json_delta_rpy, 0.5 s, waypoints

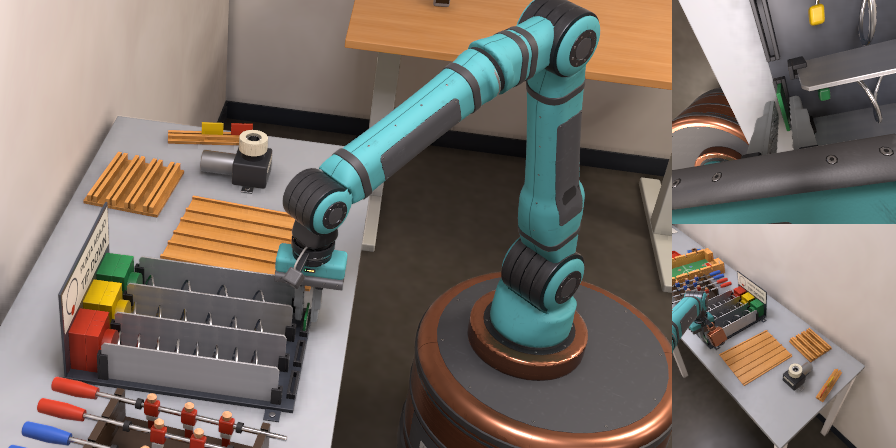R 416 563 840, 0 0 -100, 98 19 0, 15. Base. Camera 51 1907 2013, 20 -79 -58, -95 -30 9

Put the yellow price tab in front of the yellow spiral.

{"arm": {"position": {"x": 0.5, "y": -0.2, "z": 42.2}}, "base": {"forward": 0.1, "left": 0.0, "turn_left": 0.0}}
